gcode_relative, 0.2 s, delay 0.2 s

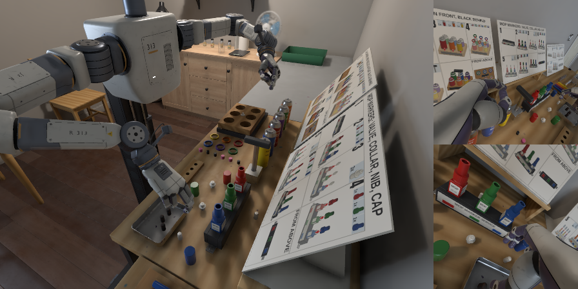R 388 -324 92, 1 1 -100, 99 -12 1, 69, tips 15 6 124, 24 91 125, 6 89 125, -10 40 66, -22 39 59. L 455 153 284, -26 -72 -64, -94 34 0, 0, tips 33 -78 95, 28 -110 121, 5 -40 64, -9 -38 59, -22 -37 55. Base. Camera 684 -635 601, -37 71 -60, 89 46 -1

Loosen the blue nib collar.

T1 G91 G1 X22.0 Y1.3 Z13.2 A0.2 B0.1 C-19.4 S32.1
T1 M100 (thumb) -0.1 5.2 0.2
T1 M100 (index) 0.0 -8.4 0.0
T1 M100 (middle) -0.1 -7.4 0.0
